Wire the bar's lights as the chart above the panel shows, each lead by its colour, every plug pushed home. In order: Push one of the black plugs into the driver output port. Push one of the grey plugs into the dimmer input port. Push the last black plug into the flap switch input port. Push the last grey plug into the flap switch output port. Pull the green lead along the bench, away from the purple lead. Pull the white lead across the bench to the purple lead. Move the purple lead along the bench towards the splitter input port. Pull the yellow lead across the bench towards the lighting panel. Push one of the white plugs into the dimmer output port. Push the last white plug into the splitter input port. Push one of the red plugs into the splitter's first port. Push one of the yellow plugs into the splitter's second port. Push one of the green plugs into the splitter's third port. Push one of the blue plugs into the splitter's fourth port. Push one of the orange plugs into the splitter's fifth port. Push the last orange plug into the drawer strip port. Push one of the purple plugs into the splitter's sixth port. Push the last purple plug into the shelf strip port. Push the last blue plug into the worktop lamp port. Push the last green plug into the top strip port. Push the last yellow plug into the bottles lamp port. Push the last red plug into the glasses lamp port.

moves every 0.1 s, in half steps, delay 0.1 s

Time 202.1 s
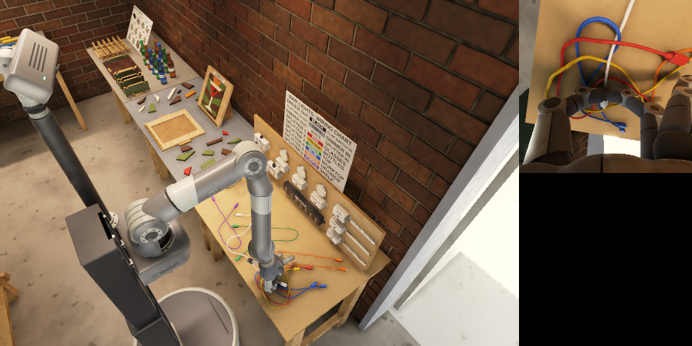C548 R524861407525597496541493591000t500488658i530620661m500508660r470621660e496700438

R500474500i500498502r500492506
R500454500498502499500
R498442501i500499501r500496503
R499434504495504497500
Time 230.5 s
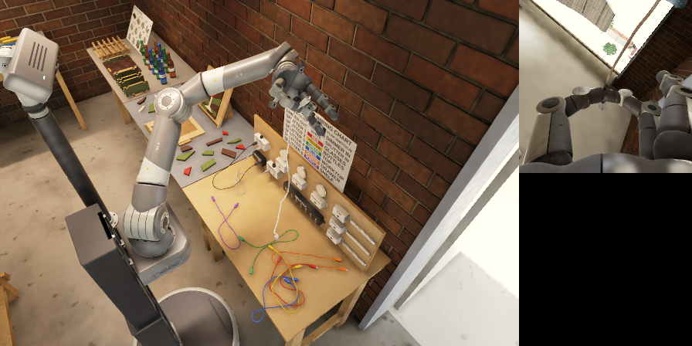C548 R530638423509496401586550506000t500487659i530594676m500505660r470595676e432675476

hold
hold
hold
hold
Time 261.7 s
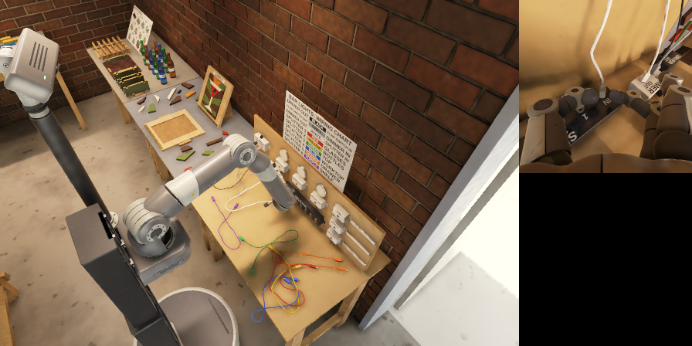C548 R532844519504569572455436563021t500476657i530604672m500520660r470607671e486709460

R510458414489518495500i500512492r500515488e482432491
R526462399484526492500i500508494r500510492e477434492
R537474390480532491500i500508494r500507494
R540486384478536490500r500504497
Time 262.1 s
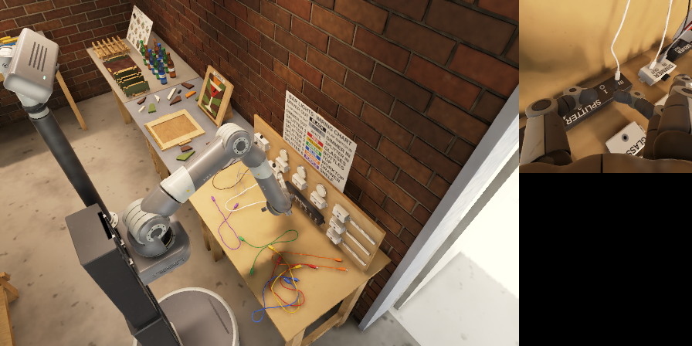C548 R537837498520576562464446577024t500475658i530618663m500523660r470622659e481695458

R542496385477538492500i500505496r500502498
R542504385475538492500i500505495e482488512
R543508383475538493500e483498518
R541506381474538495500i500504497r500504496e485502517
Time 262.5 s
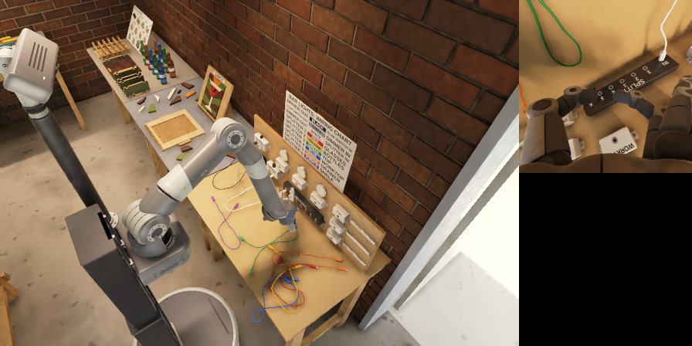C548 R547837472539583540486462591024t500475658i530621661m500523660r470621661e478691459

R541508383474538497500r500505496e490506514
R540510384473536499500i500504496e497512512
R539518388475534500500i500501499r500503497
R537528396479532501500
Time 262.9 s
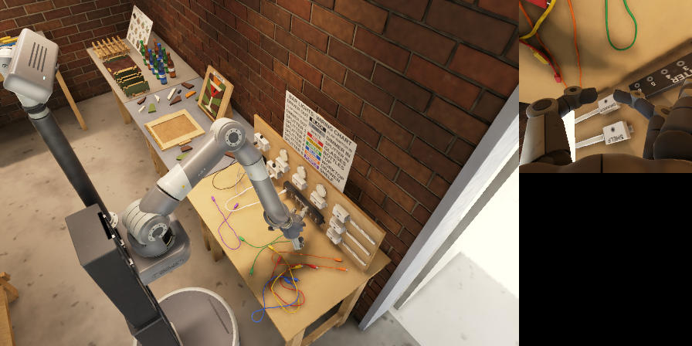C548 R555839446547587513510480597024t500475658i530625657m500523660r470625657e478693460

R534542408483526502500
R529550421485520502500
R521548443489512501500
R513538464494506500500
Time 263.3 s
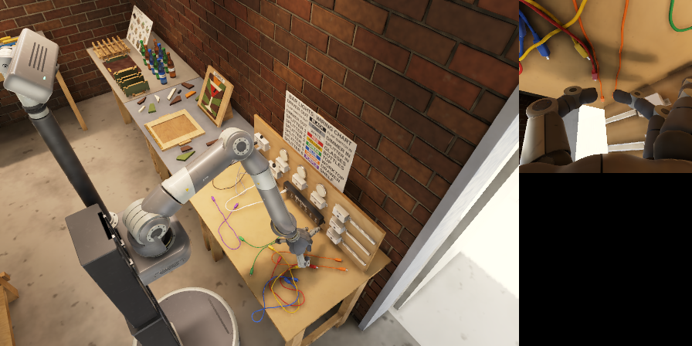C548 R561849429546589498525490596024t500475658i530624657m500523660r470625657e485703457

R505522481498504499500
R502508494
hold
hold
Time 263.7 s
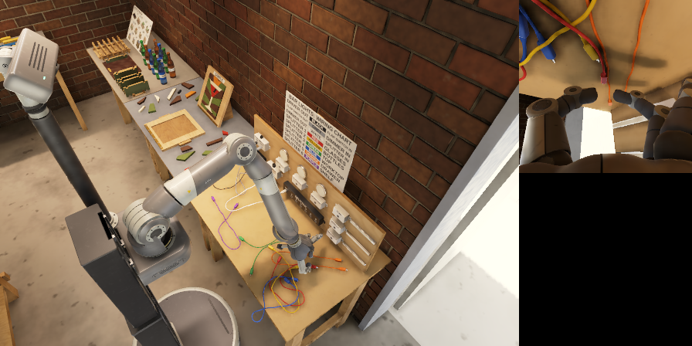C548 R562852427546589496527490596024t500475658i530624657m500523660r470625657e487706457

R505518497500496500500
R510538494500494500500
R508542494500494500500
R503534495
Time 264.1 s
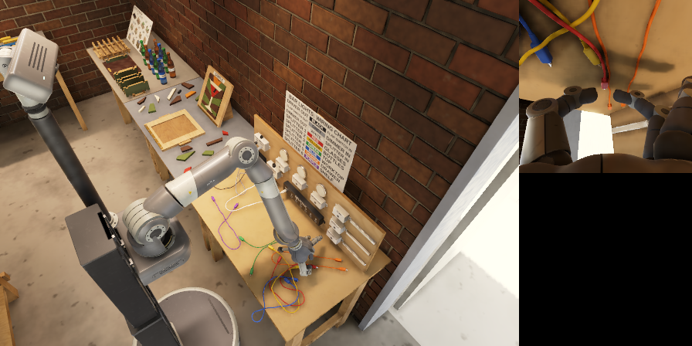C548 R564858426546589497524491597024t500475658i530624657m500523660r470625657e489713457

R500520494
R497510489
R497508489
R498508491
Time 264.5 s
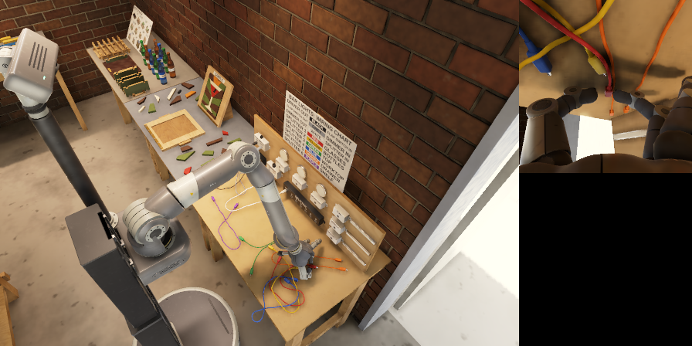C548 R563862424546589498523490597024t500475658i530624657m500523660r470625657e490716457

hold
hold
hold
Rt500505500m500495500
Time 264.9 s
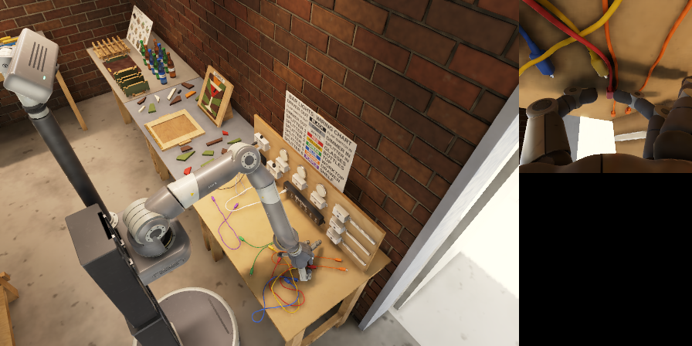C548 R563862423546589498523490597024t500475658i530624657m500523660r470625657e490717457

hold
Rm500495500
Rt500503500m500495500
Rt500503500m500495500
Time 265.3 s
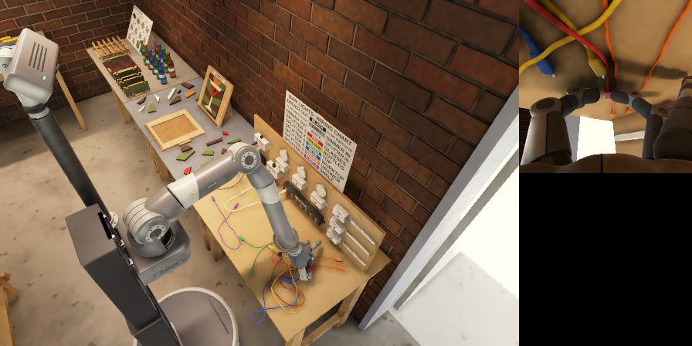C548 R563862423546589498523490597014t500480658i530624657m500517660r470625657e490717457

Rt500503500m500501500
Rt500504500m500502500
Rt500504500m500502500
Rt500504500
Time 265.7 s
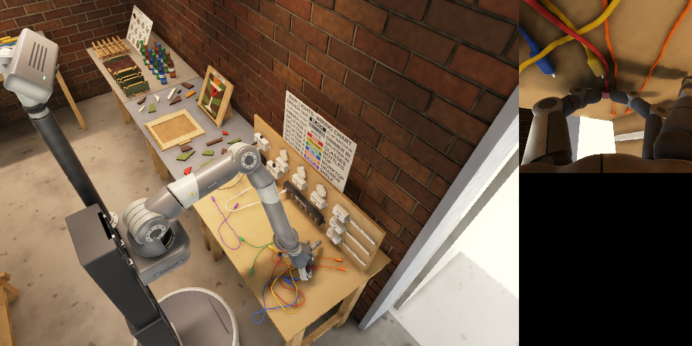C548 R563862423546589498523490597011t500483658i530624657m500517660r470625657e490717457

Rt500504500
Rt500504500
Rt500504500
Rt500499499m500499499
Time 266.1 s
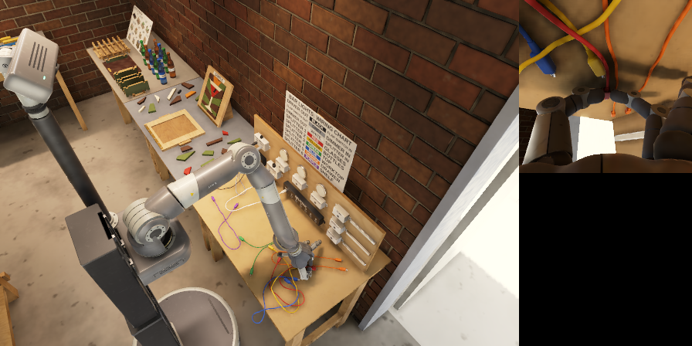C548 R563862423546589498523490597007t500487658i530624657m500518660r470625657e490717457

Rt500501498i500497502m500494497r500497503
R500502500i500495504r500495505
Ri500495504r500494505
Rt500503498i500496504m500495498r500497502
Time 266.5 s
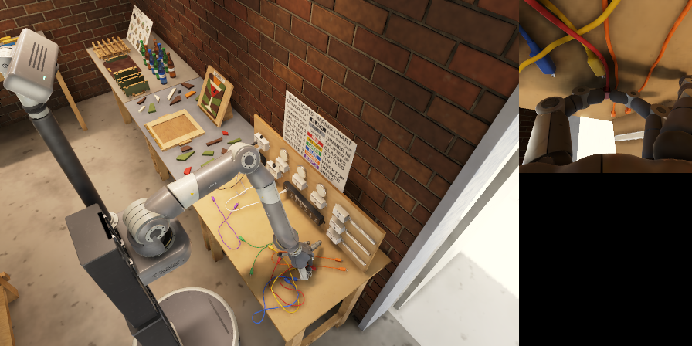C548 R563862423546589498523490597006t500487658i530620660m500516659r470620661e490717457

Ri500495504m500494498r500499500
Rt500504498r500502498
R500490500m500493497
R500472500i500497502m500492496r500504497e493480504
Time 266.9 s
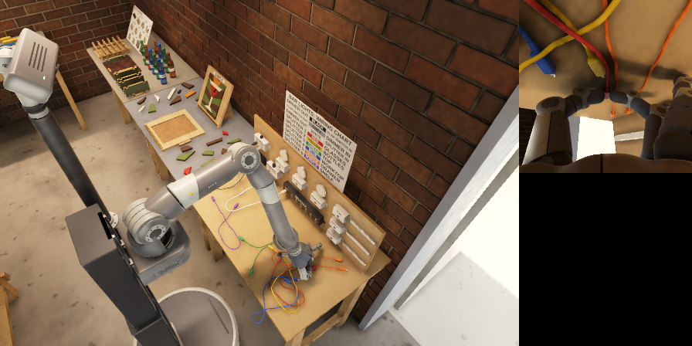C548 R563862423546589498523490597006t500487658i530615665m500516660r470614666e490716457

R501452498498500499500t500505497i500497502m500491496r500504497e486460505
R498440499498502499500t500506497i500495504r500502498e485446500
R496426499497506497500t500506496i500492505m500490495r500498502e476436504
R494408498491508494500t500507496i500492505m500489494r500496503e458428518
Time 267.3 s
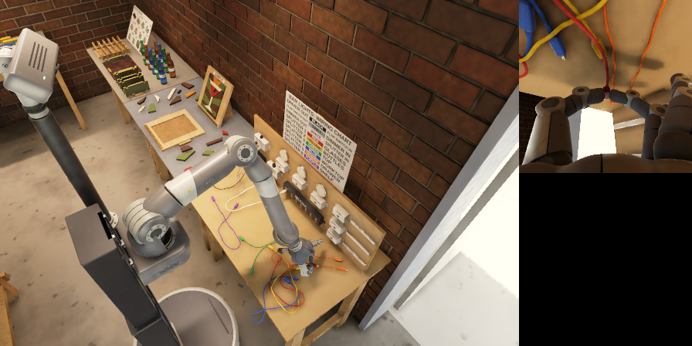C548 R563849423547588496525491596006t500487658i530610668m500516660r470614666e486705458

R490394497488510491500i500494504m500488494
R488384499484514490500t500508495i500495503m500487493
R486380496482516489500
R487378495482516489500t500509495i500499500m500486493
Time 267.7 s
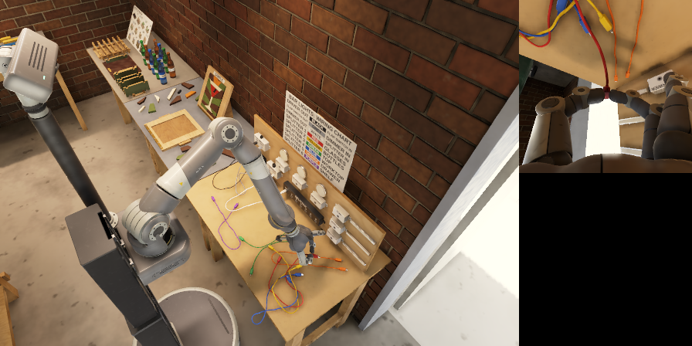C548 R560824422553583482533499594006t500487658i530603673m500516660r470612667e471688464

R487376495480516489500t500510494i500501499m500485492
R488376497480514489500i500502499r500501499
R488378497480514491500t500511494m500483491
R491378496480514491500t500511493m500483490r500499500
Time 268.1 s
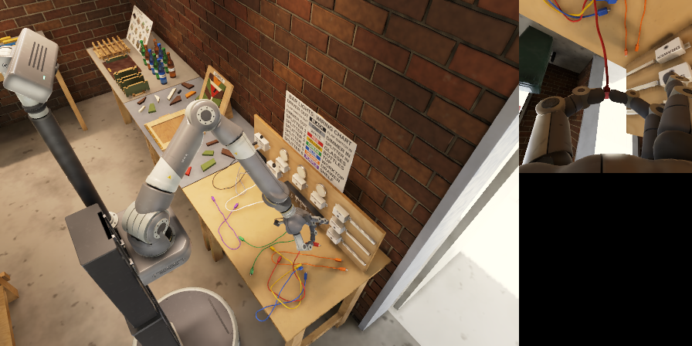C548 R558796421556575466543508590005t500487658i530604672m500516660r470612667e454673465

R489376495480514491500t500512493i500499500m500482490r500497502
R489376495480514491500t500512492m500481489r500495503
R491376496477514492500i500498501r500494504
R491376496477514492500t500513491m500480488
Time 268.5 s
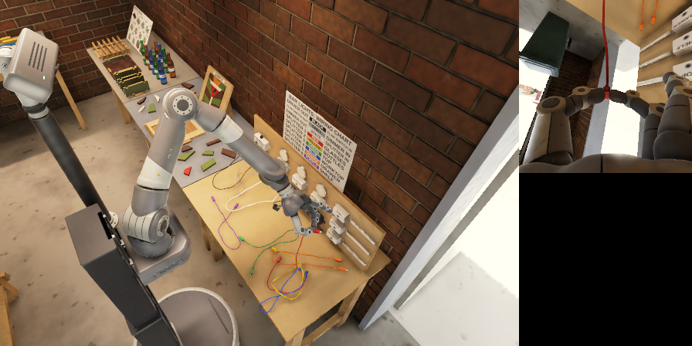C548 R555769419557566451552518584005t500487658i530603672m500516660r470608670e439662462

R491376496477514492500i500498501r500496502
R490376497477512494500t500514491i500498501m500479487
R490376497479512494500t500514490i500497501m500478486r500497501
R491376496479512494500t500515490i500498501m500477486r500496502
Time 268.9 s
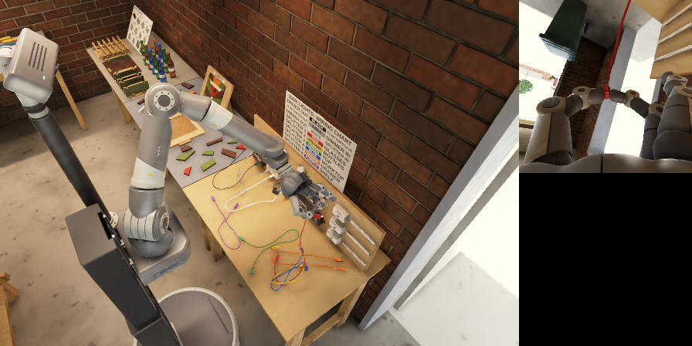C548 R552742418555555437560527576005t500487659i530600673m500516660r470603672e428655458

R491376494477512494500i500498501m500477485r500495503
R491376496476512496500t500515489i500498501m500476485r500495502
R491376496476510496500
R491374496478510496500t500516488i500497502m500475484r500497501
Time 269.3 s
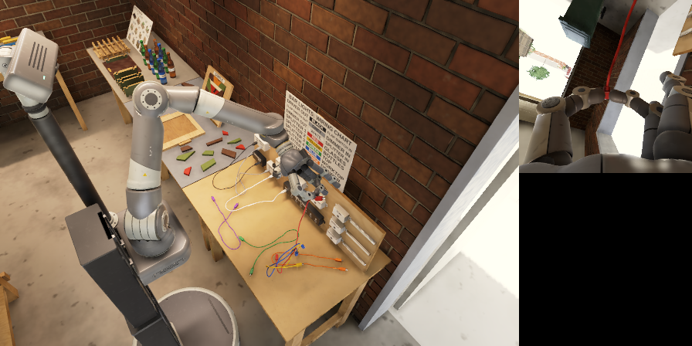C548 R550715417552543426566536566005t500487659i530598674m500516660r470597675e422653456

R491374494478510498500
R491376496478510498500
R491378496478508498500
R491380496478508498500
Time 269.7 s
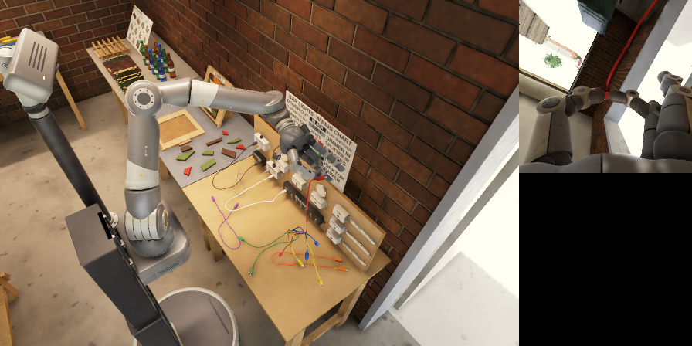C548 R548688415547532418569544557005t500487659i530596676m500516660r470596676e418652455

R491396496482508499500
R495424497485506500500
R499454498490504499500i500499500r500499501
hold
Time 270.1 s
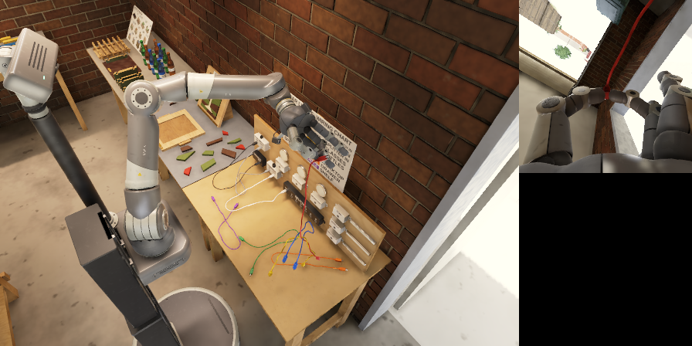C548 R546671414544524413571550550005t500487659i530595676m500516660r470596676e418653457

hold
R500498500498500499500
hold
hold
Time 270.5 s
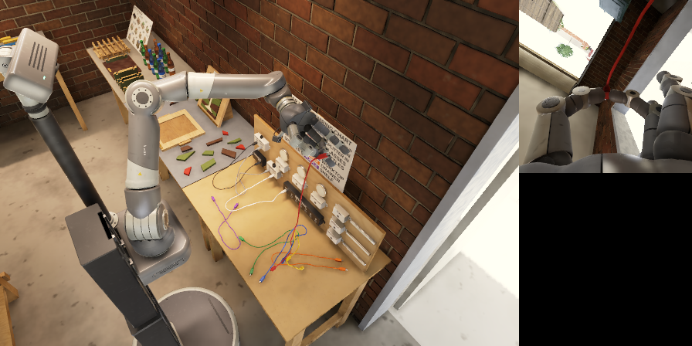C548 R546670414544522413572550549005t500487659i530594676m500516660r470595676e418654457

hold
hold
hold
R500500500
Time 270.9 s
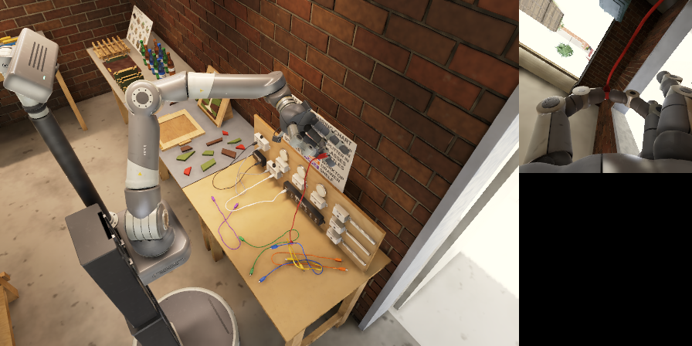C548 R546670414544522413572550549005t500487659i530594676m500516660r470595676e418654457

hold
hold
hold
hold
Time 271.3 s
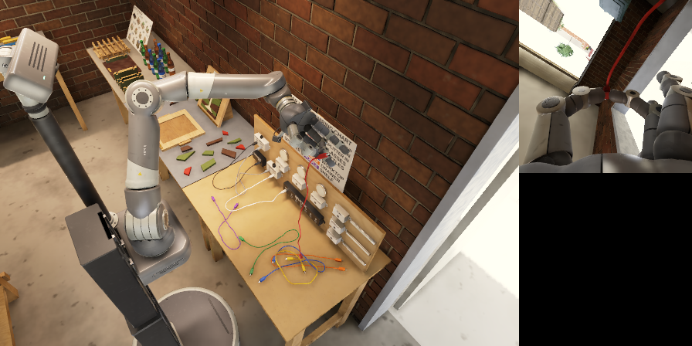C548 R546670414544522413572550549005t500487659i530594676m500516660r470595676e418654457

hold
hold
hold
hold
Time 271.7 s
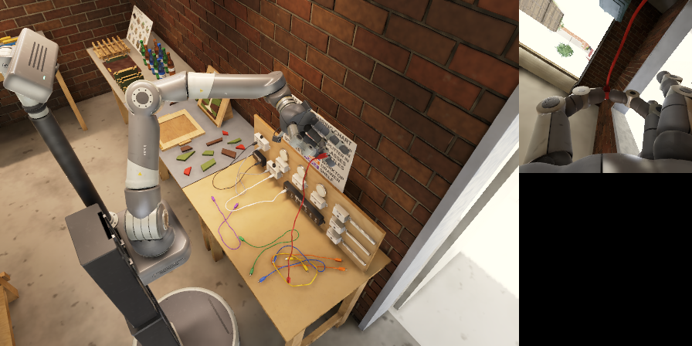C548 R546670414544522413572550549005t500487659i530594676m500516660r470595676e418654457

hold
hold
hold
hold
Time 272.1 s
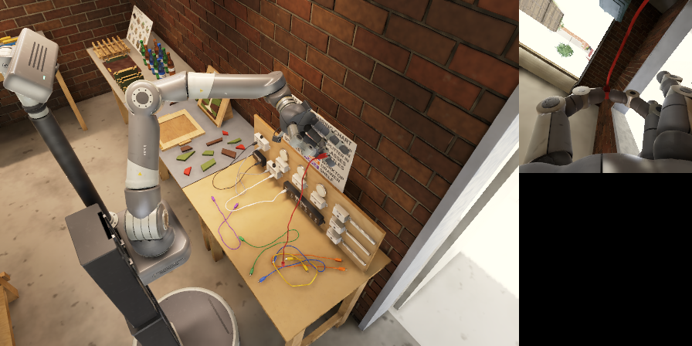C548 R546670414544522413572550549005t500487659i530594676m500516660r470595676e418654457

hold
hold
hold
hold
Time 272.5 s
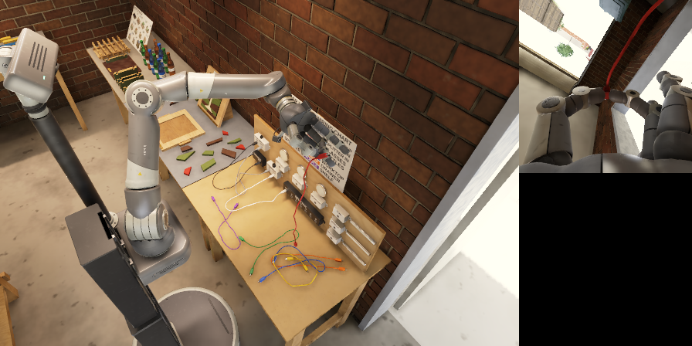C548 R546670414544522413572550549005t500487659i530594676m500516660r470595676e418654457

hold
hold
hold
hold
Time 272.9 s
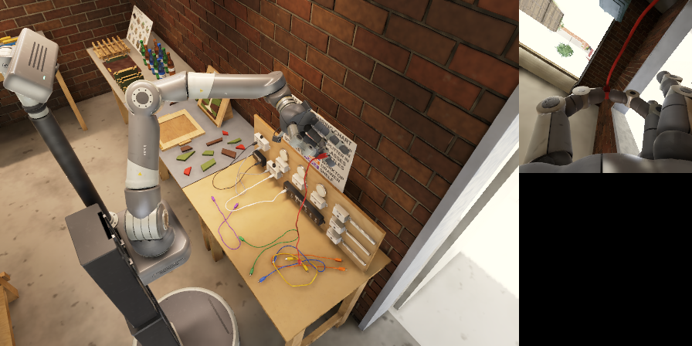C548 R546670414544522413572550549005t500487659i530594676m500516660r470595676e418654457

hold
hold
hold
hold
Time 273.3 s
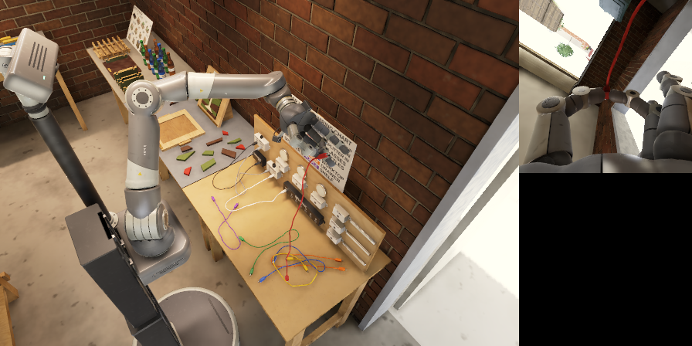C548 R546670414544522413572550549005t500487659i530594676m500516660r470595676e418654457

hold
hold
hold
hold
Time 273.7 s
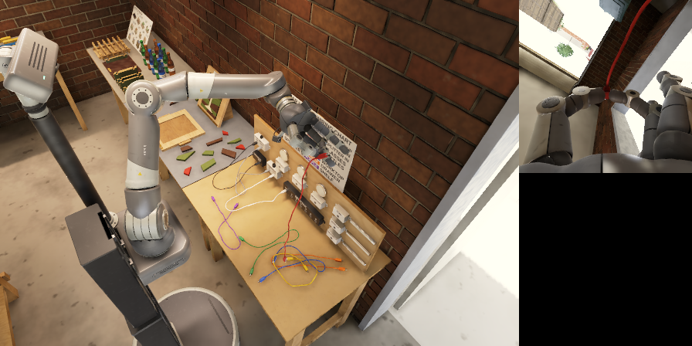C548 R546670414544522413572550549005t500487659i530594676m500516660r470595676e418654457

hold
hold
hold
hold
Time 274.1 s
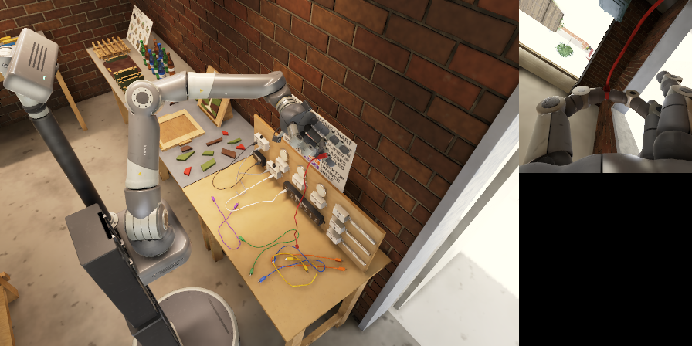C548 R546670414544522413572550549005t500487659i530594676m500516660r470595676e418654457

hold
hold
hold
hold
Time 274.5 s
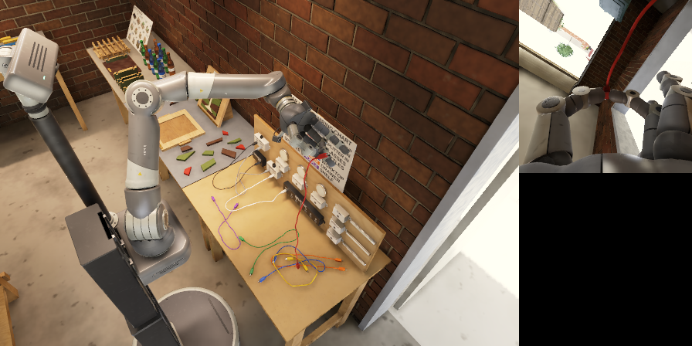C548 R546670414544522413572550549005t500487659i530594676m500516660r470595676e418654457

hold
hold
hold
hold
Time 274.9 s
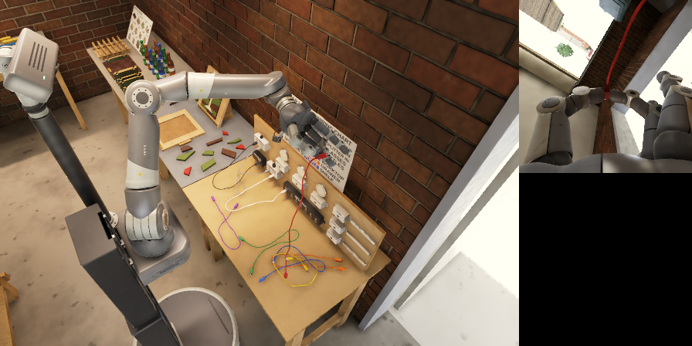C548 R546670414544522413572550549005t500487659i530594676m500516660r470595676e418654457

hold
hold
hold
hold
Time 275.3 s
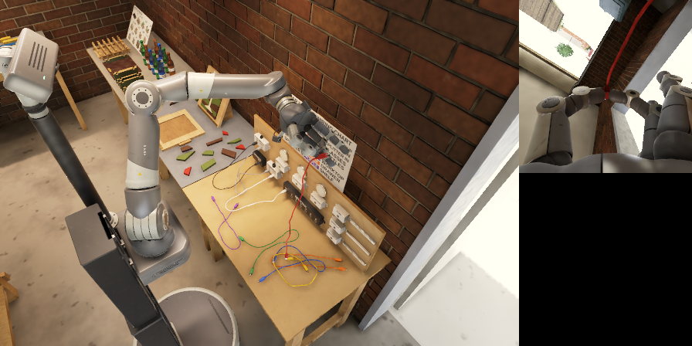C548 R546670414544522413572550549005t500487659i530594676m500516660r470595676e418654457

hold
hold
hold
hold
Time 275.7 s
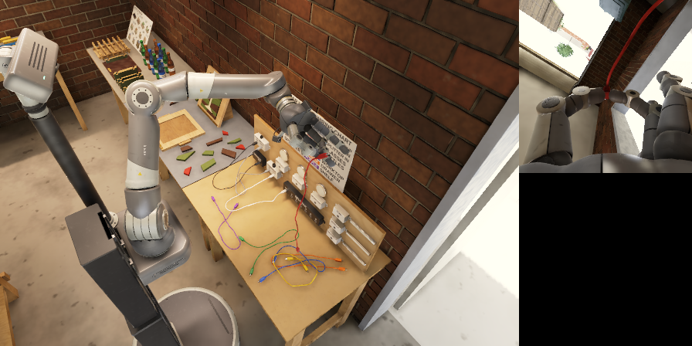C548 R546670414544522413572550549005t500487659i530594676m500516660r470595676e418654457

hold
hold
hold
hold
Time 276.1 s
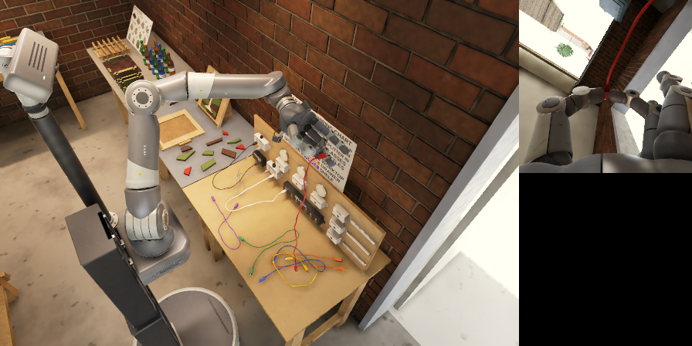C548 R546670414544522413572550549005t500487659i530594676m500516660r470595676e418654457

hold
hold
hold
hold
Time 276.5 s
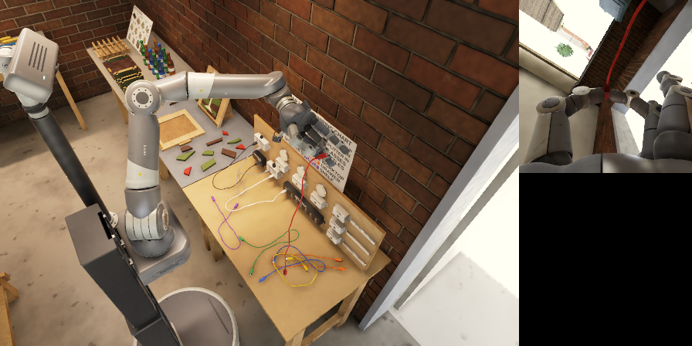C548 R546670414544522413572550549005t500487659i530594676m500516660r470595676e418654457

hold
hold
hold
hold
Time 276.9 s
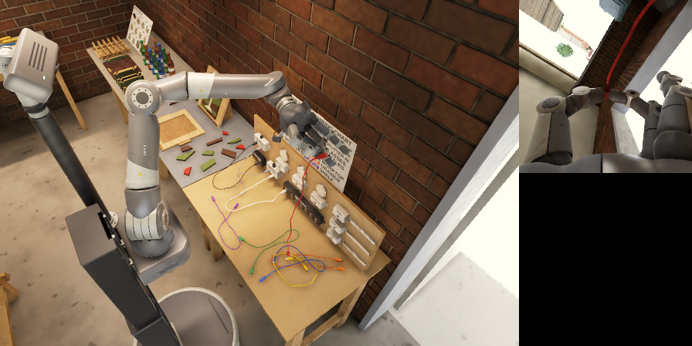C548 R546670414544522413572550549005t500487659i530594676m500516660r470595676e418654457

hold
hold
hold
Rm500476485
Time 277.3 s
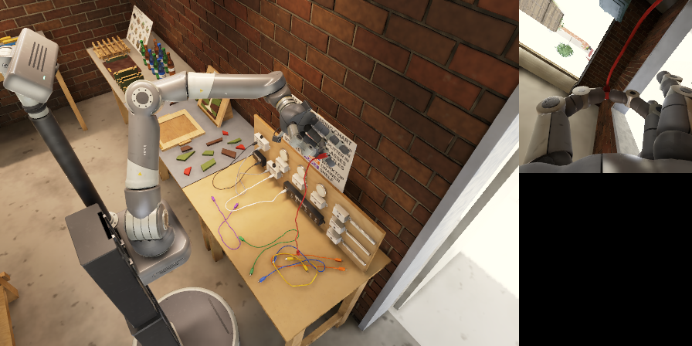C548 R546670414544522413572550549005t500487659i530594676m500516660r470595676e418654457

hold
hold
hold
hold
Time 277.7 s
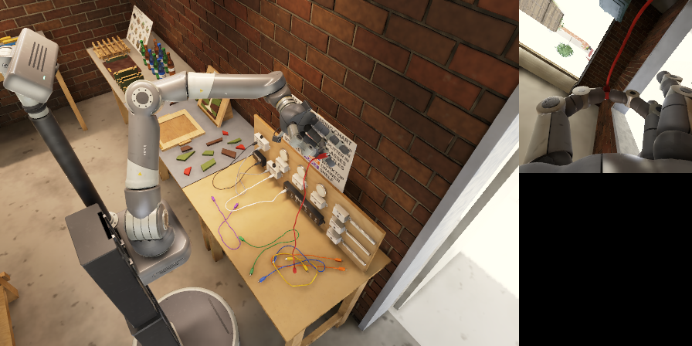C548 R546670414544522413572550549005t500487659i530594676m500516660r470595676e418654457

hold
hold
hold
hold
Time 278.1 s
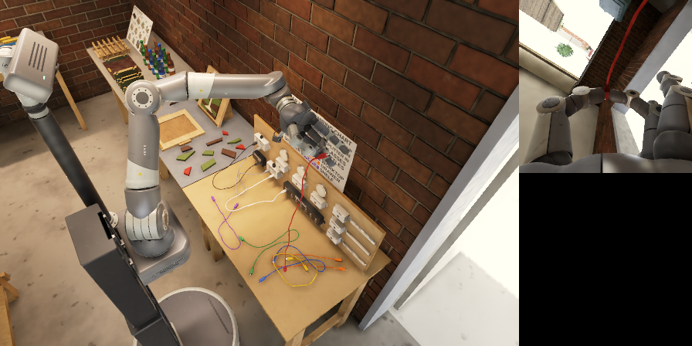C548 R546670414544522413572550549005t500487659i530594676m500516660r470595676e418654457

hold
hold
hold
hold
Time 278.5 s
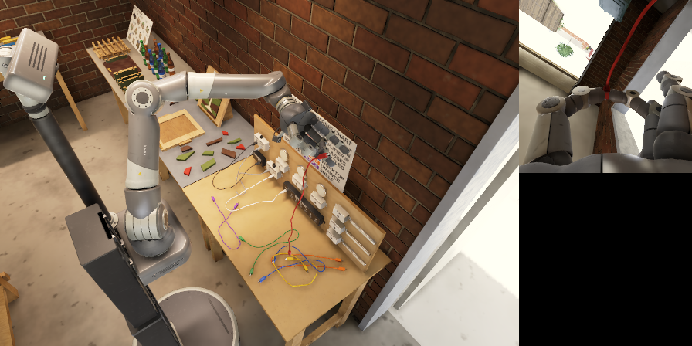C548 R546670414544522413572550549005t500487659i530594676m500516660r470595676e418654457

hold
hold
hold
hold
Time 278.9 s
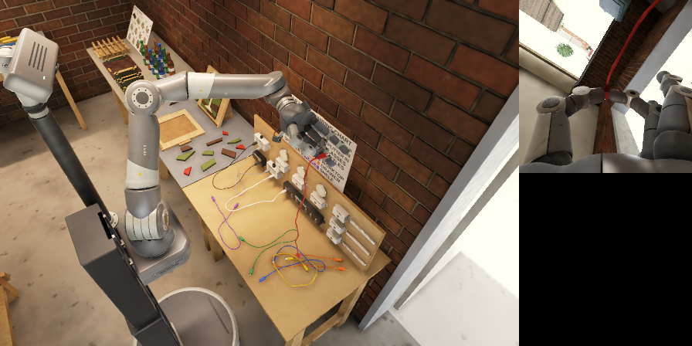C548 R546670414544522413572550549005t500487659i530594676m500516660r470595676e418654457

hold
hold
hold
hold
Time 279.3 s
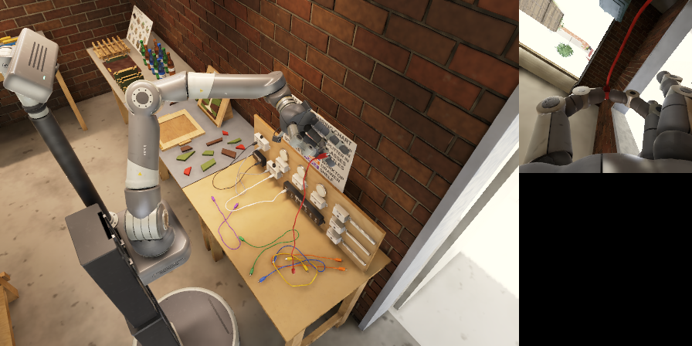C548 R546670414544522413572550549005t500487659i530594676m500516660r470595676e418654457

hold
hold
hold
hold
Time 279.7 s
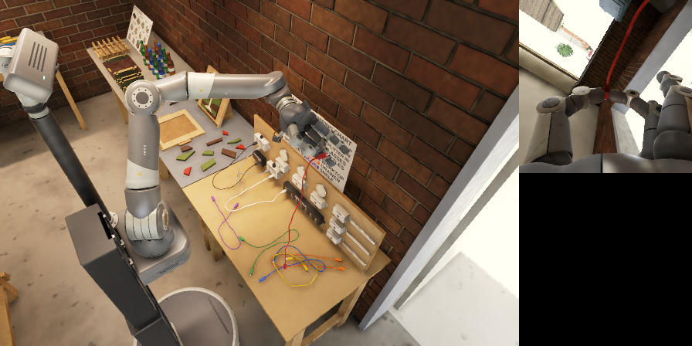C548 R546670414544522413572550549005t500487659i530594676m500516660r470595676e418654457

hold
hold
hold
hold
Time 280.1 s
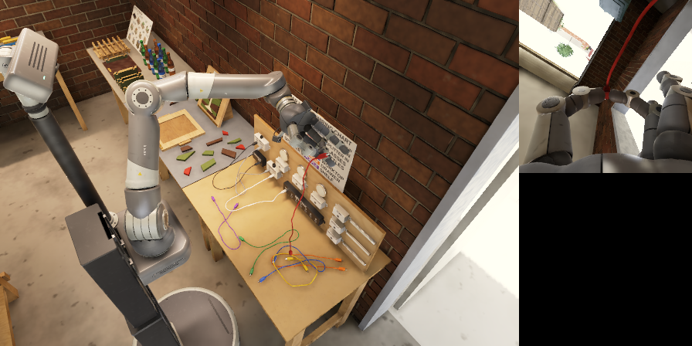C548 R546670414544522413572550549005t500487659i530594676m500516660r470595676e418654457

hold
hold
hold
hold
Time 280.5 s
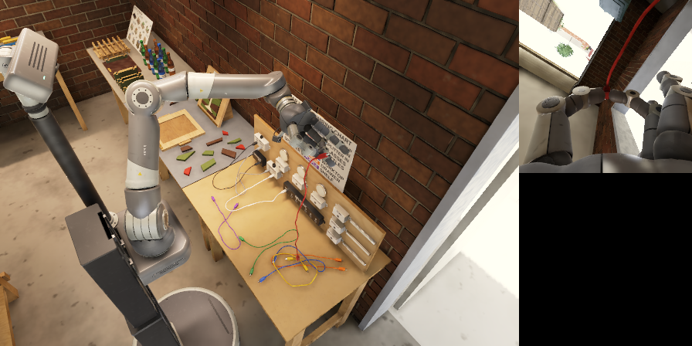C548 R546670414544522413572550549005t500487659i530594676m500516660r470595676e418654457

hold
hold
hold
hold
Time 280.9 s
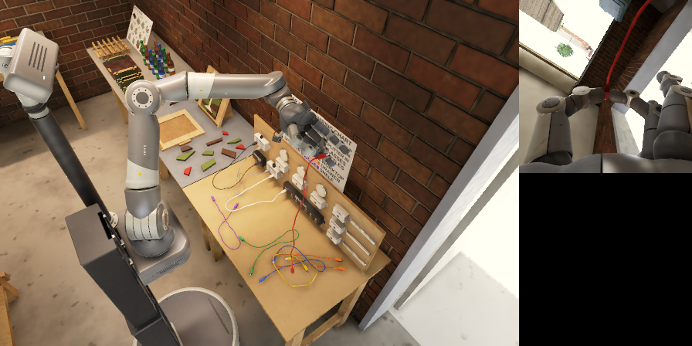C548 R546670414544522413572550549005t500487659i530594676m500516660r470595676e418654457

hold
hold
hold
hold
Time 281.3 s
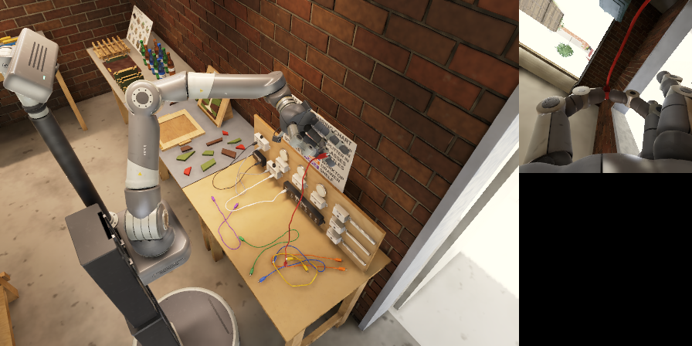C548 R546670414544522413572550549005t500487659i530594676m500516660r470595676e418654457

hold
R483502516501500498500
R461506537500498494500
R436510562499498489500
